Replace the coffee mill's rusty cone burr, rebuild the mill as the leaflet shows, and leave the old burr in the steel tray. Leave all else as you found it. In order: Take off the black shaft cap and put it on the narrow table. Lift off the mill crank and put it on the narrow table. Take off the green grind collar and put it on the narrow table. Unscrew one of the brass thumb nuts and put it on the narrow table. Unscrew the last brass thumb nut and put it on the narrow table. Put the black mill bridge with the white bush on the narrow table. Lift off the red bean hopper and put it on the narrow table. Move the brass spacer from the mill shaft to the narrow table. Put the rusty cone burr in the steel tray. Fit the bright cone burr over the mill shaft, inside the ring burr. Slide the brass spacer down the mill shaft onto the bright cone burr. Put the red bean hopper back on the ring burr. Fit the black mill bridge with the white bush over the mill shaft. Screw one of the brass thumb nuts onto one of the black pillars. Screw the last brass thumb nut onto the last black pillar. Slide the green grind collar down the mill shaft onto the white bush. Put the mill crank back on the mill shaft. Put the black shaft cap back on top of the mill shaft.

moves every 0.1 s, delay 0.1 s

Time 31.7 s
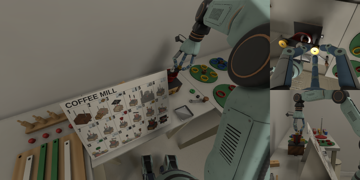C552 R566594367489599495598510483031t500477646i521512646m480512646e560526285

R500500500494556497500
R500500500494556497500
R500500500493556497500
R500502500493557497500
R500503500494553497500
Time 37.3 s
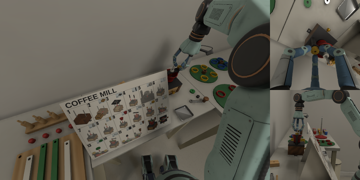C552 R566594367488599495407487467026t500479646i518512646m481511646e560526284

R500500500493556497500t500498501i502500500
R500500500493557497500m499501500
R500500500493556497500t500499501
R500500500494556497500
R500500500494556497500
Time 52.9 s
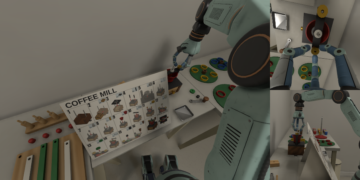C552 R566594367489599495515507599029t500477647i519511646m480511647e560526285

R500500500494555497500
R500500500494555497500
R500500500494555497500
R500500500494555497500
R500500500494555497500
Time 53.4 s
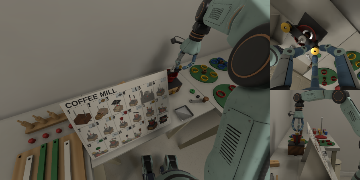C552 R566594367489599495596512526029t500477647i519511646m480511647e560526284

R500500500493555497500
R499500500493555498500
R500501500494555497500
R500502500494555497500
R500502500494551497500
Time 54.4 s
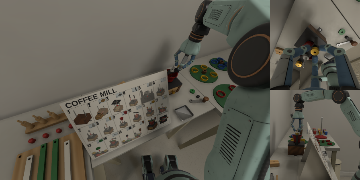C552 R566595367489599495557502418029t500477647i519511646m480511647e560526285

R500500500500498500500
Rt500505500i496498500m505497500
R500500500500498501500t500505500i496498500m502499500
R500500500501495501500t500501500i500499500
R500500500501488500500t500505497i494496497m507496496
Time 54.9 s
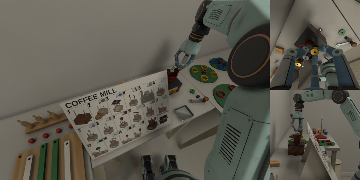C552 R566595367488599495561503421021t500482647i516510647m483509647e560526285

R500500500503472501500t500508496i490494495m512493494
R500500500505456503500t500509496i490493495m512494494
R500499500507447503500t500509496i490493494m512494494
R500499500507444503500t500510495i489492493m513493493
R500499500507444503500t500511495i488491493m514493493
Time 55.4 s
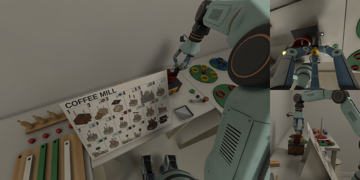C552 R566595367489599495599511489019t500482646i514509646m485508646e560526284

R500500500506443503500t500512494m514493492
R500499500506443503500i488490493m514493493
R500499500507443504500
R500499500507443504500
R500499500507443503500
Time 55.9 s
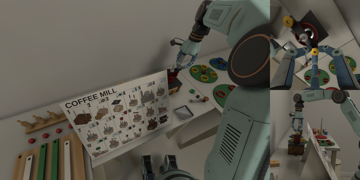C552 R566595367489599495555510583018t500482646i515509646m486508645e560526285

R500499500507444503500
R500499500507443503500
R500500500506443503500i486490491m512492494
R500500500506443503500
R500500500506443504500
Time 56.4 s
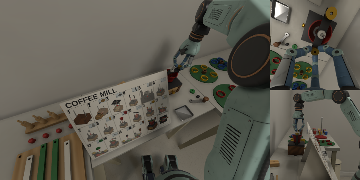C552 R566595367489599495454499589018t500482646i515509646m486509646e560526285

R500500500507443504500
R500500500507443503500
R500500499507443503500
R500500500507443503500
R500500500507443503500i488490492m513491493
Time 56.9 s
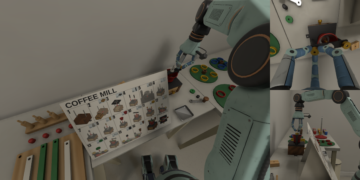C552 R566595367488599495401488490018t500482646i514509646m485509646e560526285

R500500500507443503500
R500500500507443503500
R500500500507443502500
R500500500506447502500
R500499500504467502500
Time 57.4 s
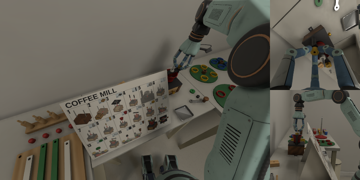C552 R566595367489599495451490413018t500482646i514509645m485508646e560526285

R500497500
R500490500t500510495i490491494m510492494
R501483501500502499500t500511495i489490493m512491494
R505483501498514498500t500509496i493493496m508494496
R508485502497528498500
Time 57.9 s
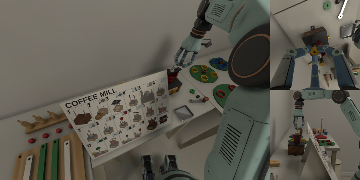C552 R567589367489599495453491412018t500482646i515508646m485508646e560526285

R512493502497539497500t500510496i492493496m508494496
R514500502496545496500t500511495i490492494m510492495
R515505502496548496500t500512495i488491493m511492494
R514509503497548496500t500513494i487490492m512491493
R514512503497548496500
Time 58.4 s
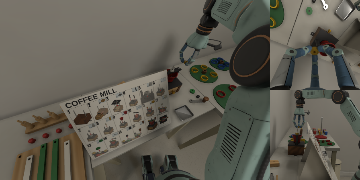C552 R574589368492600497403492477018t500482646i515508646m485508646e562527285

R514514502498548496500
R515517502498548496500
R514520502498548496500
R514525503499548496500
R514530502500548497500
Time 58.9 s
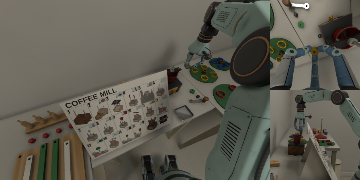C552 R582599370497600498422499562018t500482646i515508646m485508646e564528287

R514536501500546497500
R512543501500541498500
R508547502501529498500
R505547501501518499500
R502542500500509500500
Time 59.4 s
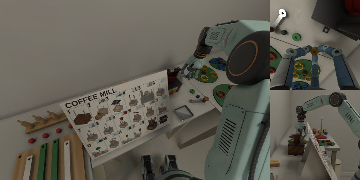C552 R588623371500600500475500597018t500482646i515508646m485508646e566533292

R501536499i489490493
R500525500t500511495i491492495m509492495
R499514500t500510496i492493496m507493496
Ri493493496m507494496
hold
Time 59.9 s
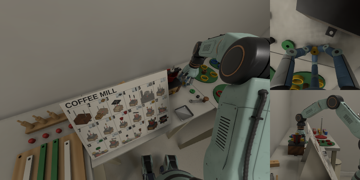C552 R588635371500600500477500597019t500481647i515508646m485508646e567536295

R500500500m507494496
hold
Rt500508497i494495497m505495498
Rt500503499i498498499m502498499
R500500500t500499500i501501500m499501500
Rt500497500i503501500m497502500
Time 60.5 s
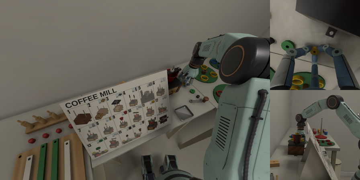C552 R588635371500600500477500597020t500481647i516508646m484508647e567536295

Rt500495500i504502500m496502500
R500496500t500492500i507504500m492505500
R500489500t500494500m494504500
R499474500500503499500t500497500
R497461499500506499500
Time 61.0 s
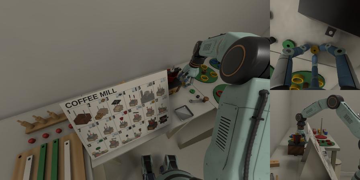C552 R588629371500600500479500598037t500472647i523512646m477513647e566534293

R493453498500513499500
R489450497500521499500
R484451496500529499500
R480453495500536498500
R477456494500543498500
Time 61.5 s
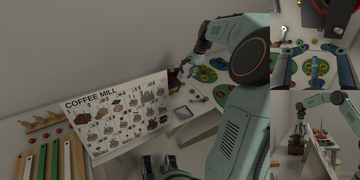C552 R580603369503600500524499597038t500472647i524513646m476513647e561526285

R475461492501547498500
R474466492501548497500
R473471492502549497500
R473476493502550497500
R474479493503550497500
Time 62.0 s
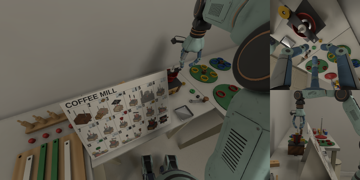C552 R566585364507600499591494540038t500472647i524513646m476513647e555521279

R474484493503549497500
R474488492504549497500
R474493492504549497500
R473497492505550497500
R473506492505549497500
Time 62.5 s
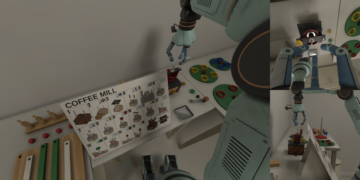C552 R552579360512599498586489450038t500472647i524513646m476513647e551519275

R474514492505547497500
R480524494504538497500
R487530496503525498500
R494526498502514499500
R498517499
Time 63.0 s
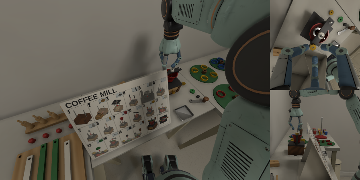C552 R543591357515599497542491410038t500472647i524513646m476513647e548519274

R500508500
hold
R500500500
R500500500
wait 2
R500503500t500506500i496498501m505498500
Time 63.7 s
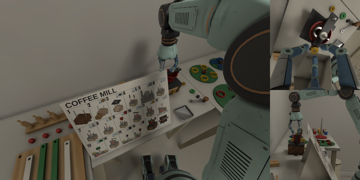C552 R543593357515599497542491410038t500472647i523513646m476513647e548519274

R499505499
R499505499t500506500i496498500m505497500
R500503500t500506500i494497500m505497500
R500502500t500506500i494497500m505497500
Rt500506500m505497500
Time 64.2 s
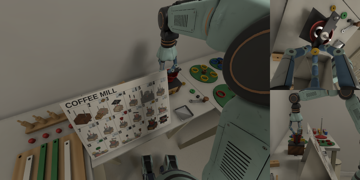C552 R542595357515599497542491410022t500481647i517510647m483510647e548519275

Rt500501499m505497499
Rt500506497i493496496m506497497
Rt500514493i483491490m515492491
Rt500520489i476486484m522487485
Rt500521489i475486483m523487484
R501499500500499500500i475486484
R501499500499489501500
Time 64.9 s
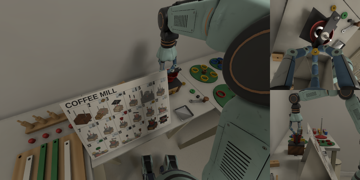C552 R542596357515599497542491410018t500484646i516509647m486508646e548519275

R501499500497477501500
R501499500494462501500
R501499500493450501500t500517491i480485486m522491487
R501499500492445502500t500519490i478483484m525491485
R501499500492443502500i479483484m526491485
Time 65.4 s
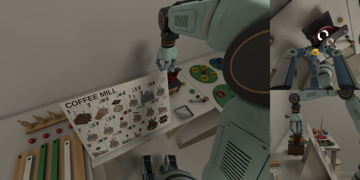C552 R543595357514599497592486464017t500484646i513510646m484506646e548519275

R501499500492443501500
R501499500492443501500i480483485m527492484
R501499500492443502500
R501499500492443502500
R501499501492444501500
